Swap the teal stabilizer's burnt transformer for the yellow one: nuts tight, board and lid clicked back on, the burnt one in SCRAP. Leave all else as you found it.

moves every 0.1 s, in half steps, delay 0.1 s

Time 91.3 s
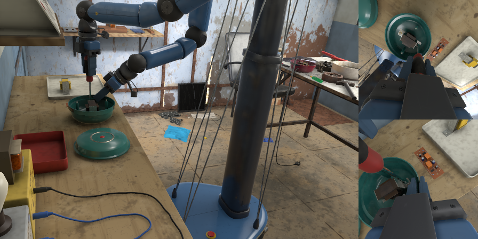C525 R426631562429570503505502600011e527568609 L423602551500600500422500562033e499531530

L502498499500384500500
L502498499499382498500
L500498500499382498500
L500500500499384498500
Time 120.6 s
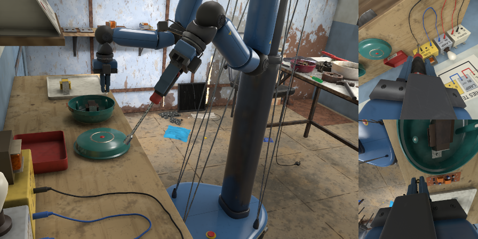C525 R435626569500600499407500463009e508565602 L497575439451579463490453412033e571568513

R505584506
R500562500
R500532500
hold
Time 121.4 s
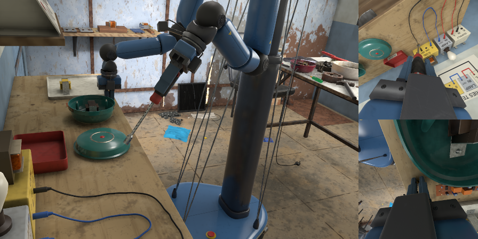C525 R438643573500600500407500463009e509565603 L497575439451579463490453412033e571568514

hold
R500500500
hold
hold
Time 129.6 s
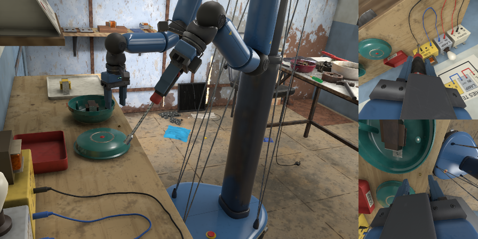C525 R451623527500600500566500575058e506561586 L497575439451579463490453412033e571568513

R435486543503410520500
R435490540503418540500
R436496535501424557500
R439502529501424563500
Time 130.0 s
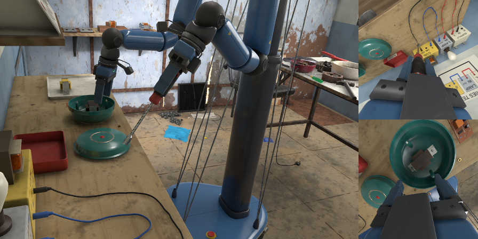C525 R436621536478597496505505600084e507562591 L496575439451579463490453412033e571568513

R444504526500430558500
R467504516499458538500
R489502506499486516500
hold
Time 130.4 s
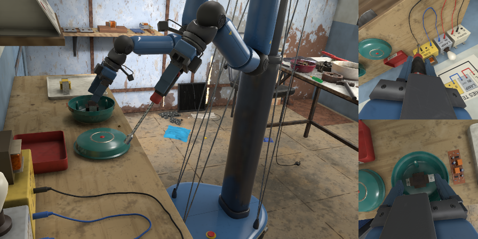C525 R427621541451585481464500593084e518566602 L497575439451579463490453412033e571568513

hold
R502500499
hold
R501516502
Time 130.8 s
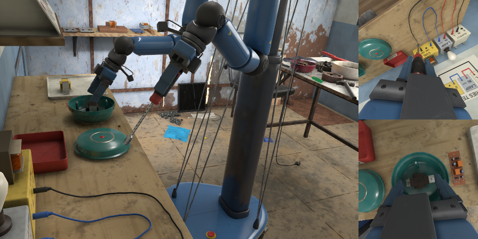C525 R427621540450585481464500593084e518566602 L497575439451579463490453412033e571568513

R500546500
R500556500
R500544500
R500524500
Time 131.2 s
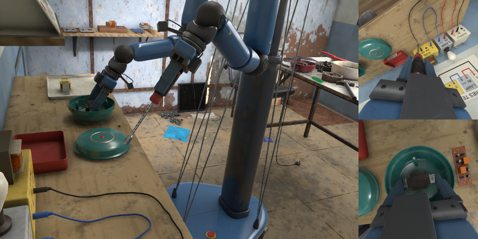C525 R427631541450585481464500593084e517566602 L497575439451579463490453412033e571568514

R500508500
hold
hold
R500498500499500498460
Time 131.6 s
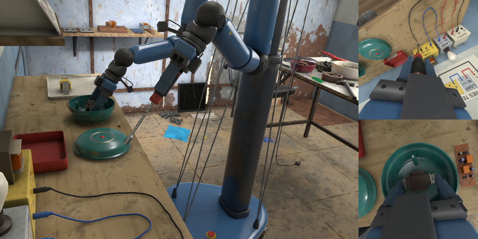C525 R427633541450585481464500593084e517566601 L497575439451579463490453412033e571568513

R500500500499500498460
R500500500500500500460
R500500500500500500460
R500498500500500500460
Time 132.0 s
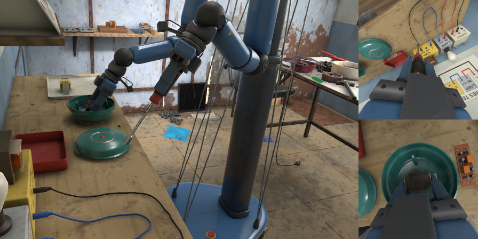C525 R427633540451585481464500593060e517566601 L497575439451579463490453412033e571568514

R500498500500500500490
R500498500500500500490
R500498500500500500490
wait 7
R500496500
hold
hold
R500488500
R500476500
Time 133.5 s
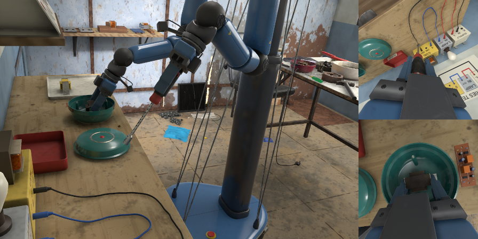C525 R427633540451585481464500593060e517566601 L497575439451579463490453412033e571568513

R500452500
R503428500
R503414500
R503416500
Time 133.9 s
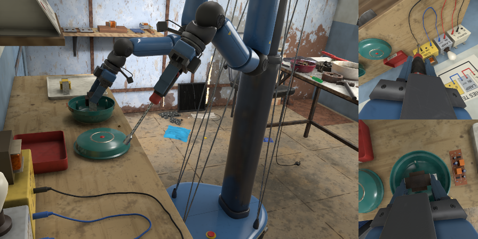C525 R427621540451585481464500593060e518566602 L496575439451579463490453412033e571568513

R500446500
R500478500
hold
hold
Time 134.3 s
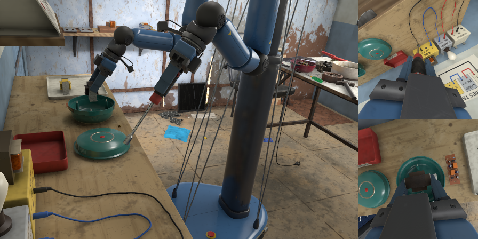C525 R427613540451585481464500593060e518566602 L497575439451579463490453412033e571568513

B500501500
B503507500
B507518500
B513531500
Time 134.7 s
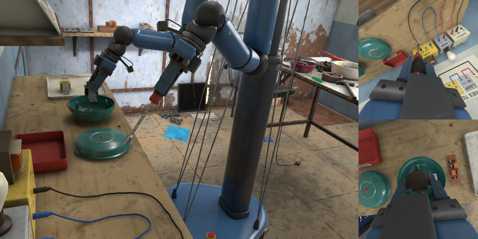C525 R427612539451585480464501593060e518566601 L497574438451579463490453413033e571568512

B517542499
B520550499
B521555500
B522556500
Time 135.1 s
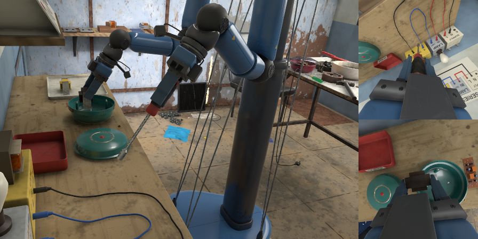C525 R427613518451585481464500593060e518566583 L496575416451579463490453412033e571568494

B521552499
B519546499
B515538500
B511527500
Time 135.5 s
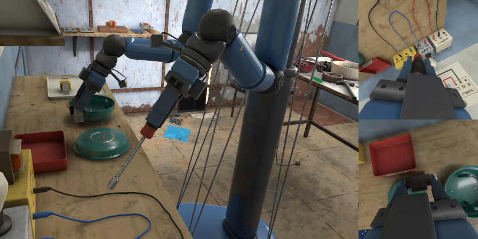C525 R427613493451585481464500593060e518566557 L496575391451579464489453412033e571568468

B506515500
hold
hold
hold
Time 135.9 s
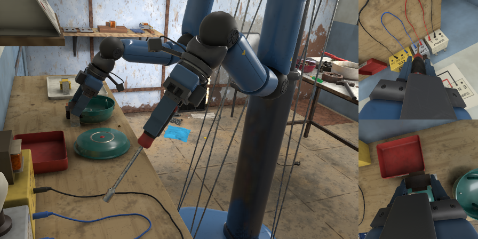C525 R427613486451585481464500593060e518566548 L496576385451579464489453412033e571568460

hold
hold
hold
hold
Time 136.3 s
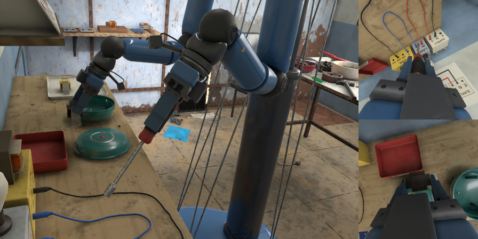C525 R427613488451585481464500593060e518566549 L496575387451579463489453412033e571568460

hold
hold
hold
R478496462
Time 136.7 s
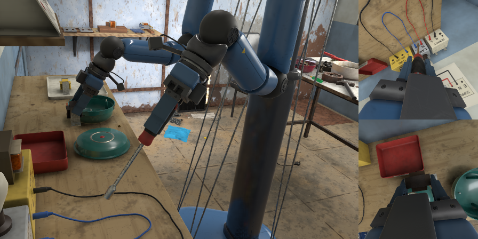C525 R427613487451585481464500593060e518566549 L496575386451579464489453412033e571568460

R452498415500498500500
R440496397500496500500
R445504403500496500500
R458522426498496501500
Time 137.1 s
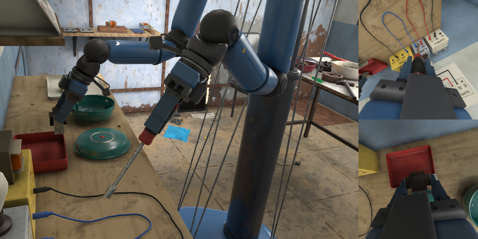C525 R416614470452585480463500593060e506562538 L496575386451579464490453412033e571568460

R473536452498496501500
R490526477
hold
hold
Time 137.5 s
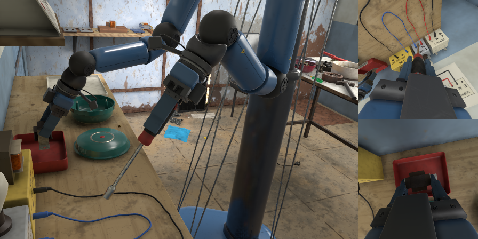C525 R411620461452585479461500592060e497556527 L496575386451579464489453412033e571568460

hold
R500496500
hold
R501518502
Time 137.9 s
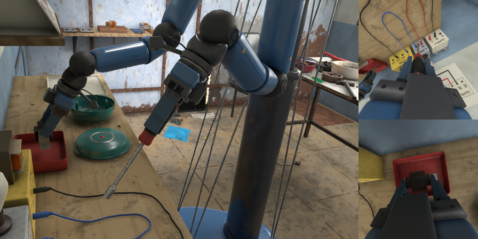C525 R411620461452585479461500592060e497556527 L496575386451579464489453412033e571568460

R504556505
R503568508500502503500
R504548505
R503520500500500500500
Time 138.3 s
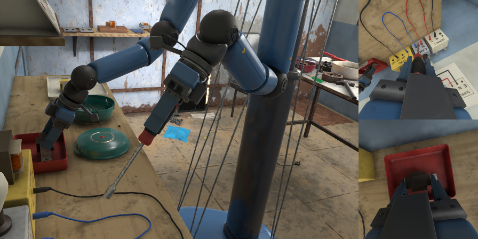C525 R411632462451585480462500592060e495554525 L496575386451579464489453412033e571568460

R503502500
hold
hold
hold
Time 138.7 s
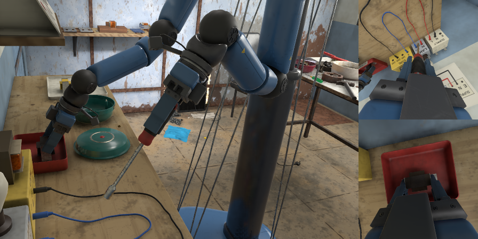C525 R411634462452585480461500592060e494553524 L496575386451579464489453412033e571568460

R500500500500500500516
hold
hold
hold
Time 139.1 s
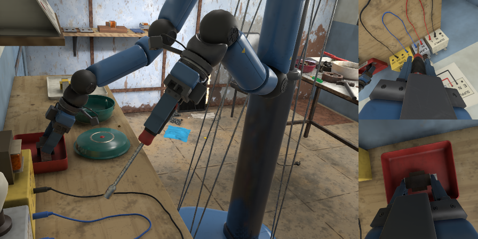C525 R411634462452585480461500592060e493553524 L496575386451579464489453412033e571568460

hold
hold
hold
hold
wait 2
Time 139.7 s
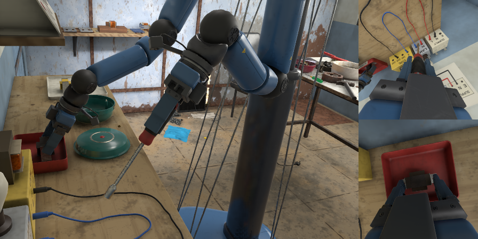C525 R411634462452585480461500592076e493553524 L496575386451579464490453412033e571568460

hold
R503500500
hold
R500500500
hold
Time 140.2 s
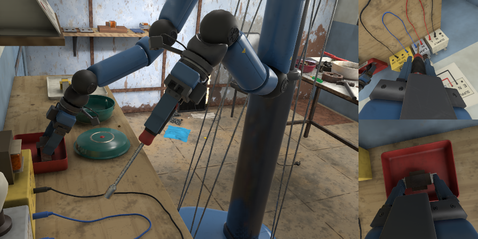C525 R411634462452585480461500592076e494553524 L496575386451579464490453412033e571568460

R500494500
R500468500
R500440500
R501428502
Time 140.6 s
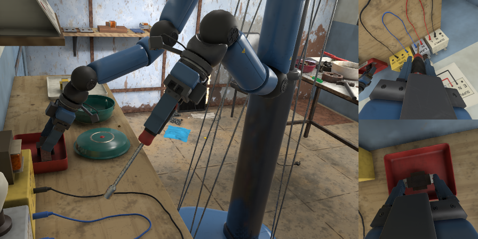C525 R411629462452585480462500592076e495554525 L496575386451579464489453412033e571568460

R501432502
R500458500
R500486500
hold
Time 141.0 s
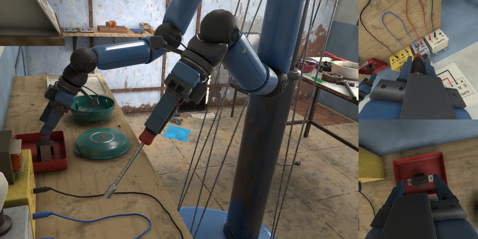C525 R411618462452585480461500592076e497556528 L496575386451579464490453412033e571568460

hold
hold
R500490500e500490500 L501488502e500490500
R500474500e500476500 L501474502e500476500
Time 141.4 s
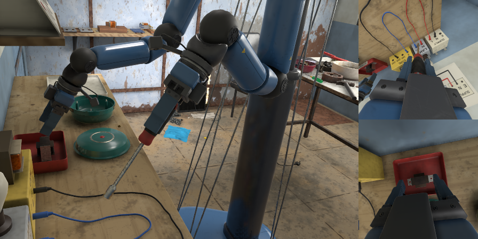C525 R411618462452585480462500592076e497556528 L496575386451579464489453412033e571568460

R500466500e500468500 L500468500e500466500
R501474502e501472502 L500472500e500470500
R501488502e501486502 Le501484502
L501496502
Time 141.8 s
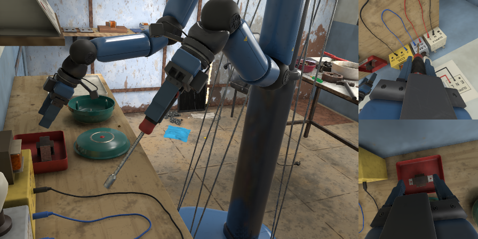C525 R411611462451585480461500592076e497550528 L496569386451579464490453412033e571562460

hold
hold
hold
hold
B499496500
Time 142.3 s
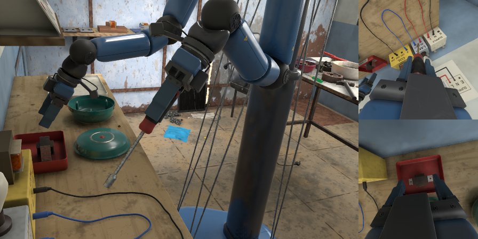C525 R411612462452585480462500592076e497550528 L496569386451579464490453412033e571561460

B498486500
L500498503 B497475501
B496465501
B494458501
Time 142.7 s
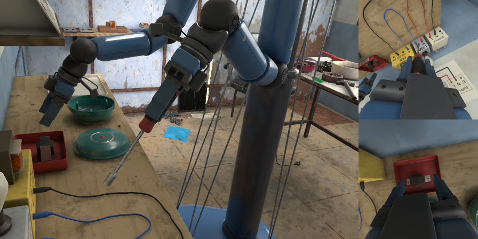C525 R410612466451585480461499592076e496550533 L495569390451579464490454412033e570561465

B493452500
B493449501
B493448501
B494450501
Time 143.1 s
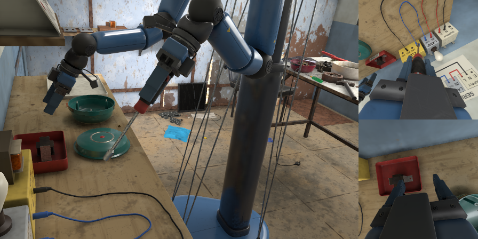C525 R405612487452585480461500592076e491550554 L490569412451579463490453412033e565561486

B494453501
B494459501
B495466501
B497475500
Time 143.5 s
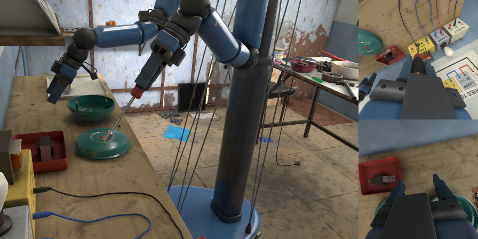C525 R400612508452585479461500592076e486550574 L485569432451579463490453412033e560561507

B498484500
hold
hold
hold
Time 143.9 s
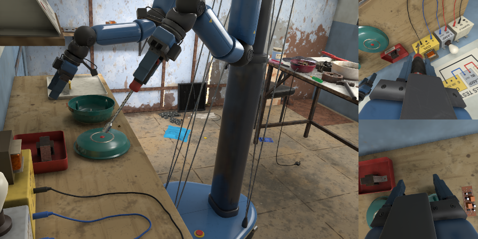C525 R398612516452585479461501592076e484550582 L483568441451579463490453412033e558561514

hold
hold
R499498506
hold
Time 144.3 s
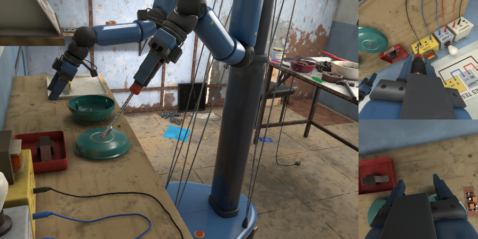C525 R399612514452585480461500592076e484550581 L484569438451579463490453412033e558561514

hold
hold
hold
R544506534502500496508
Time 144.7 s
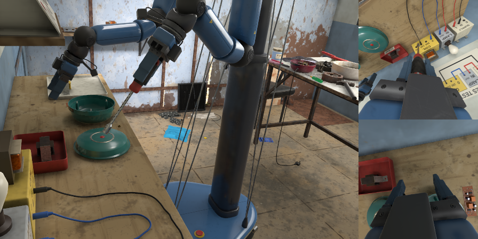C525 R398611515452585479461500592076e484550581 L484569440451579463490453412033e558561514

R586512572504500492500
R603514587504500489500
R600512587504502489500
R589514585504502489500
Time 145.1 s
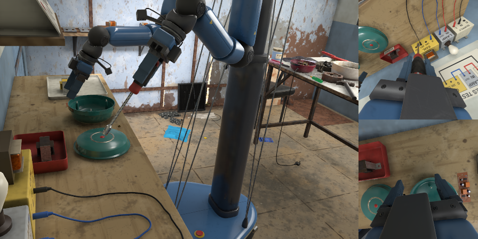C525 R413614526456588481461500592084e496557593 L484569439451579463490453412033e558561514

R568514584504502489500
R523514588504502489500
R480512592504500489500
R445510596504500489500
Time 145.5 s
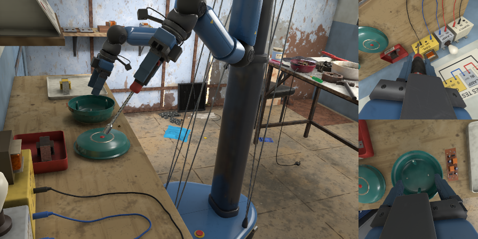C525 R427616546463592484462500593084e510561606 L484569439451579463490453412033e558561514

R426510598505502491500
R419508598505502491500
R419508598505500491500
R419508598505500491500
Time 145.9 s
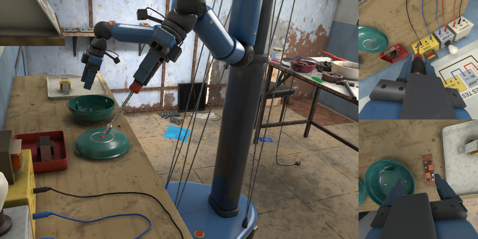C525 R412619567470595487463501593084e503560606 L484569439451579463490453412033e558561514

R419508598505502491500
R418506596505502491500
R416506598505502491500
R419506598505502491500
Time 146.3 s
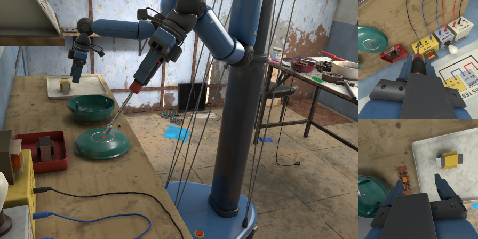C525 R394621589478597491463501593084e486556607 L484569439451579463490453412033e558561514

R424506592505502491500
R454502555
R485498517502500499500
hold
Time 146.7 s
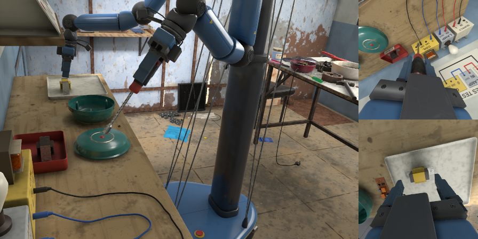C525 R379622607484598493464501593084e467547611 L483569440451579463490453412033e558561514

hold
hold
hold
R502532499
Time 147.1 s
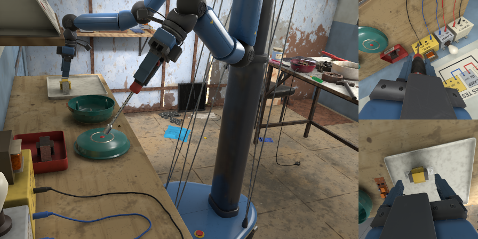C525 R379622607484599494464500593084e466547611 L484569439451579463490453412033e558561514

R503558498500498500500
R502554499
R500538500
R503522500
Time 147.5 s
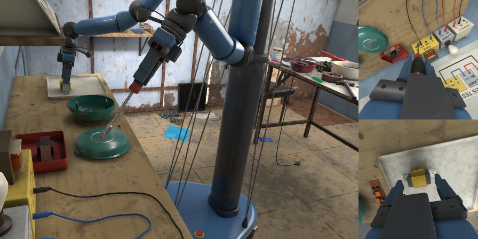C525 R379631606484599494463500593084e463545611 L484569439451579463490453412033e558561514

hold
hold
R500498500500500500460
R500500500500500500460
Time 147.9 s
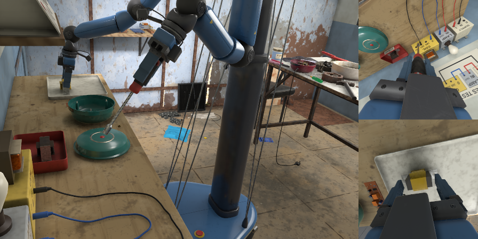C525 R380634606484599494463500593084e462544611 L484569439451579463490453412033e558561514

R500500500500500500460
hold
R500498500500500500460
R500498500500500500460
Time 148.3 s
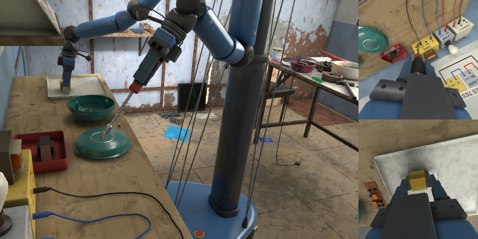C525 R380634607484599494463500593060e462544611 L484569439451579463490453412033e558561514

R500498500500500500490
R500498500500500500490
R500498500500500500490
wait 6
R498498501
hold
hold
R502454499
